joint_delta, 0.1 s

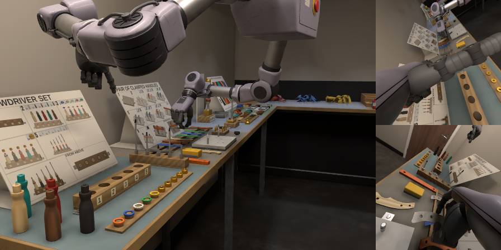R joints 12 15 80 -128 92 92, 441 -178 936, 0 0 -100, 5 100 0, 10, tips 15 28 109, 22 60 110, 5 44 66, -12 41 59, -28 40 53. L joints 7 56 108 -102 86 137, 390 329 1117, -8 15 -99, -49 85 17, 75, tips 122 -2 33, 30 -143 97, 5 -41 64, -11 -38 59, -27 -36 55. Torso joints 763. Base. Camera -302 959 1196, 53 -83 -18, -84 -54 0

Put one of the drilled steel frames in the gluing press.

R459578519578485488490t502514494i499487493m500501499r500500499l500500500 L501499500498501500499t500501499i500500500m500500500r500501500l500501501 B500500500
